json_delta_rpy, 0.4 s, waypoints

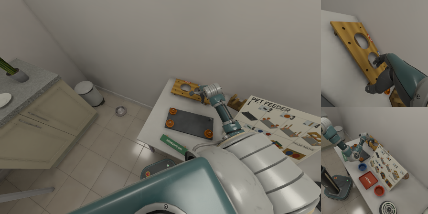R 442 -467 81, -8 -18 -98, 92 -38 -1, 72, tips 15 3 124, 24 90 125, 6 90 125, -10 41 66, -21 39 60. Base. Camera 115 -29 726, 47 -17 -86, -35 -94 0

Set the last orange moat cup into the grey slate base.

{"arm": {"position": {"x": -27.0, "y": -112.8, "z": -5.1}, "rotation": {"roll": -0.6, "pitch": 0.0, "yaw": -26.3}, "thumb": {"thumb_x": 0.1, "thumb_y": 0.1, "thumb_z": 0.0}, "index": {"index_x": 0.0, "index_y": 0.2, "index_z": 0.0}, "middle": {"middle_x": -0.1, "middle_y": -0.3, "middle_z": 0.0}, "little": {"little_x": 0.2, "little_y": 0.0, "little_z": 0.2}}, "base": {"forward": -0.1, "left": -0.1, "turn_left": 0.0}}
